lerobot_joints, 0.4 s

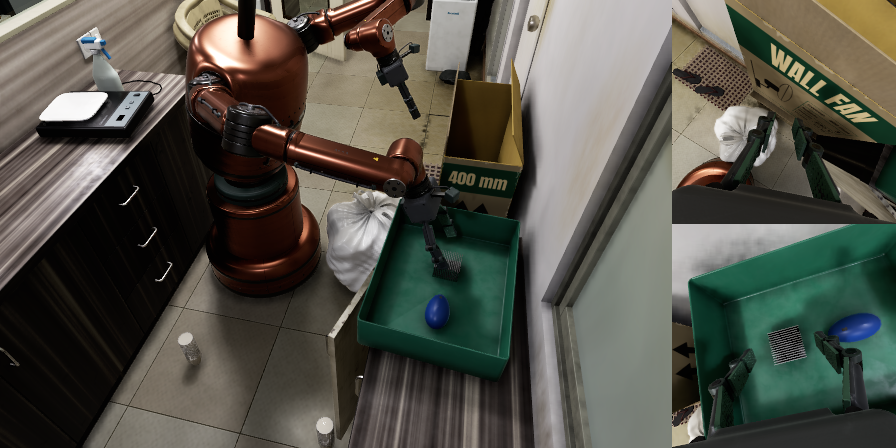R joints 113 59 -106 55 -65 53 4, 900 -283 820, 46 9 -88, 19 -98 0, 101. L joints 115 63 -75 131 88 -100 -51, 611 149 895, 38 24 -89, 59 -80 4, 32. Torso joints 163. Camera 1083 -1057 1655, -39 60 -70, 86 51 -3
{"right_j1.pos": 113.2, "right_j2.pos": 59.3, "right_j3.pos": -105.8, "right_j4.pos": 55.1, "right_j5.pos": -65.1, "right_j6.pos": 53.3, "right_j7.pos": 3.9, "right_grip.pos": 73, "left_j1.pos": 115.4, "left_j2.pos": 62.8, "left_j3.pos": -75.5, "left_j4.pos": 131.2, "left_j5.pos": 87.6, "left_j6.pos": -100.4, "left_j7.pos": -50.9, "left_grip.pos": 23, "t1.pos": 163.0}

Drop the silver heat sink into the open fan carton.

{"right_j1.pos": 108.3, "right_j2.pos": 56.1, "right_j3.pos": -105.5, "right_j4.pos": 51.5, "right_j5.pos": -64.2, "right_j6.pos": 49.5, "right_j7.pos": 2.7, "right_grip.pos": 73, "left_j1.pos": 113.7, "left_j2.pos": 75.5, "left_j3.pos": -73.9, "left_j4.pos": 137.5, "left_j5.pos": 91.1, "left_j6.pos": -99.2, "left_j7.pos": -53.6, "left_grip.pos": 23, "t1.pos": 164.5}
